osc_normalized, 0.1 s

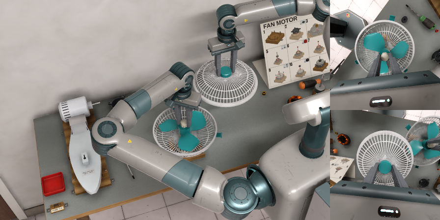R 585 -67 277, -1 0 -100, 20 98 0, 48. L 519 165 182, 1 1 -100, 78 62 1, 29. Base. Camera -420 647 1502, 60 -26 -76, -48 -87 -8

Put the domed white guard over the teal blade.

[0.000, 0.000, 0.000, 0.000, 0.000, 0.000, 0.40, 0.000, 0.000, 0.000, 0.001, 0.000, 0.055, 0.35, 0.000, 0.000, 0.000]
